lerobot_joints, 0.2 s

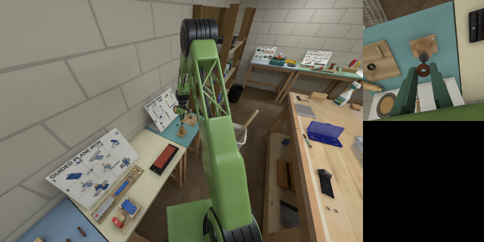R joints -3 43 109 0 28 -47, 822 43 183, 0 0 -100, -77 64 0, 23. Torso joints 806. Base. Head -9 42. Camera 23 181 884, 74 -12 -67, -16 -99 0
{"j1.pos": -3.2, "j2.pos": 43.0, "j3.pos": 108.9, "j4.pos": -0.3, "j5.pos": 28.0, "j6.pos": -46.9, "grip.pos": 23, "t1.pos": 806.0, "forward.pos": 0.0, "left.pos": 0.0, "turn_left.pos": 0.0, "pan.pos": -9.4, "tilt.pos": 41.8}

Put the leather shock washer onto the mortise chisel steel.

{"j1.pos": -3.1, "j2.pos": 43.4, "j3.pos": 108.6, "j4.pos": 1.0, "j5.pos": 28.3, "j6.pos": -48.2, "grip.pos": 0, "t1.pos": 805.9, "forward.pos": -0.2, "left.pos": -0.1, "turn_left.pos": 0.0, "pan.pos": -9.4, "tilt.pos": 41.8}
